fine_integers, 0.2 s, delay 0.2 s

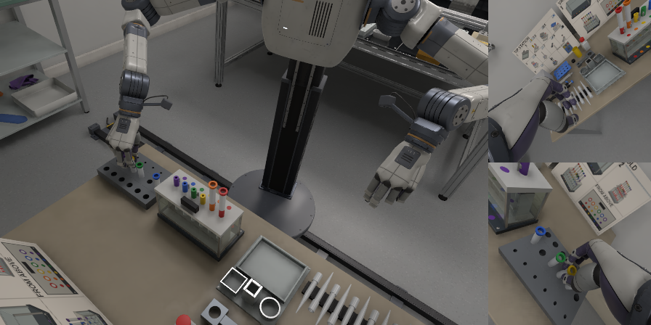R 535 -353 868, 0 0 -100, 99 15 0, 6, tips 16 37 124, 24 57 125, 6 59 125, -10 41 58, -21 40 53. L 519 300 1043, 0 0 -100, -94 35 0, 16, tips 15 -31 124, 24 -62 125, 7 -63 125, -10 -40 66, -21 -39 59. Camera 1085 157 1593, -68 -20 -71, -37 92 9
53548,-35259,86822,-20472,-23827,12,623,1554,3686,12444,2384,5717,12508,566,5899,12536,-974,4063,5781,-2146,4048,5251,51938,30018,104251,-17968,25754,-61,1617,1455,-3119,12449,2417,-6200,12495,666,-6273,12527,-1002,-4034,6605,-2104,-3920,5917

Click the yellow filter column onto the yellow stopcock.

54127,-33355,93941,-20478,-23830,7,0,1679,5196,11908,2236,5045,12256,549,5148,12229,-980,4090,5724,-2116,4062,5229,51932,30023,104273,-17968,25755,-62,1596,1469,-3143,12444,2424,-6241,12497,667,-6202,12525,-1004,-4033,6602,-2071,-3923,5932
